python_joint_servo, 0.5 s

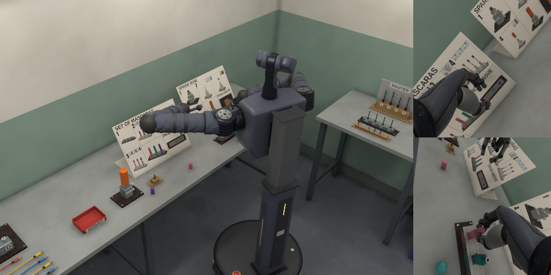R joints 78 35 -103 104 72 -35 5, 482 -16 98, 2 2 -100, 35 94 2, 8, tips 15 35 124, 24 59 125, 6 58 125, -10 43 56, -22 41 51. L joints 104 72 -122 129 44 -56 74, 468 280 169, 0 -1 -100, -100 0 0, 31, tips 15 -24 125, 24 -70 125, 7 -70 125, -10 -41 66, -22 -39 60. Torso joints 724. Base. Camera -1287 996 1494, 72 -36 -59, -45 -89 0
right.servo_j([1.368, 0.609, -1.795, 1.810, 1.251, -0.619, 0.084])
right.gripper.move(0.008)
right.move_thumb(0.015, 0.035, 0.124)
right.move_index(0.024, 0.059, 0.125)
right.move_middle(0.006, 0.058, 0.125)
right.move_ring(-0.010, 0.043, 0.056)
right.move_little(-0.022, 0.041, 0.051)
left.servo_j([1.809, 1.254, -2.135, 2.250, 0.763, -0.982, 1.297])
left.gripper.move(0.031)
left.move_thumb(0.015, -0.024, 0.125)
left.move_index(0.024, -0.070, 0.125)
left.move_middle(0.007, -0.070, 0.125)
left.move_ring(-0.010, -0.041, 0.066)
left.move_little(-0.022, -0.039, 0.060)
torso.move(0.724)
base.move(0.000, 0.000, 0.000)

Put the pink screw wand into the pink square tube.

right.servo_j([1.149, 0.530, -1.604, 1.983, 0.518, -1.210, 1.197])
right.gripper.move(0.000)
right.move_thumb(0.017, 0.050, 0.119)
right.move_index(0.022, 0.049, 0.122)
right.move_middle(0.006, 0.053, 0.122)
right.move_little(-0.021, 0.041, 0.051)
left.servo_j([1.809, 1.256, -2.135, 2.249, 0.763, -0.981, 1.296])
left.move_thumb(0.014, -0.024, 0.125)
left.move_ring(-0.010, -0.040, 0.065)
left.move_little(-0.021, -0.039, 0.060)
